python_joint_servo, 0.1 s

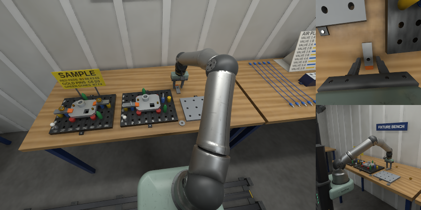R joints 24 55 30 72 -28 60 10, 675 -84 26, 0 1 -100, 2 100 1, 46. Torso joints 510. Base. Camera 8 141 665, 62 -7 -78, -12 -99 0
arm.servo_j([0.423, 0.957, 0.518, 1.264, -0.482, 1.042, 0.174])
arm.gripper.move(0.046)
torso.move(0.510)
base.move(0.000, 0.000, 0.000)

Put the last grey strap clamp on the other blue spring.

arm.servo_j([0.419, 0.971, 0.511, 1.268, -0.486, 1.023, 0.177])
